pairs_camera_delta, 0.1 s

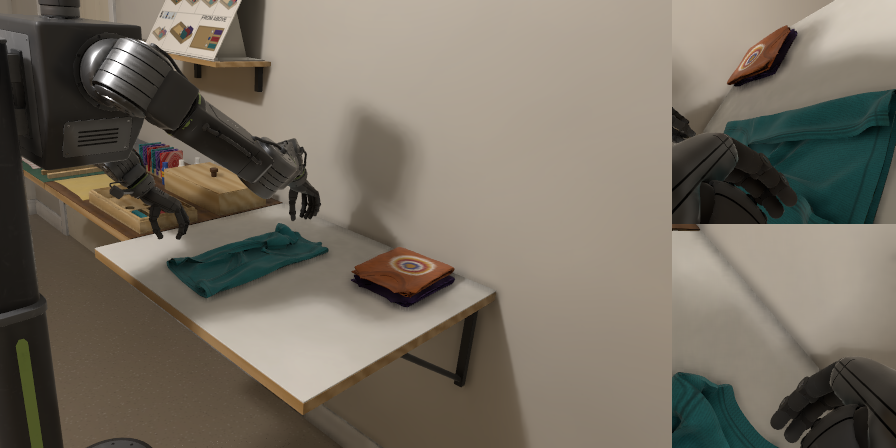R -101 -24 1504, -12 95 28, 55 -17 82, 30, tips 13 18 105, 18 61 105, 3 60 105, -10 61 102, -24 63 92. L -397 25 1322, -1 93 37, -99 3 -11, 29, tips 12 -19 104, 18 -60 105, 3 -61 106, -10 -61 102, -23 -63 92. Base. Camera 1385, 7 -93 -35

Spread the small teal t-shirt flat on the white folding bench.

R: position x=-4 y=-6 z=+7 rotation rx=-1.2 ry=-0.3 rz=+0.4 grip=+1 thumb thumb_x=+0 thumb_y=+0 thumb_z=-1 index index_x=+0 index_y=+0 index_z=+0 ring ring_x=+0 ring_y=+0 ring_z=+0 little little_x=+0 little_y=+0 little_z=+0 | L: position x=+6 y=-2 z=+0 rotation rx=-1.2 ry=+11.4 rz=+5.1 grip=-1 thumb thumb_x=+0 thumb_y=+0 thumb_z=+0 index index_x=+0 index_y=+0 index_z=+0 ring ring_x=+0 ring_y=+0 ring_z=+0 little little_x=+0 little_y=+0 little_z=+0 | base forward=+0 left=+0 turn_left=+0.0
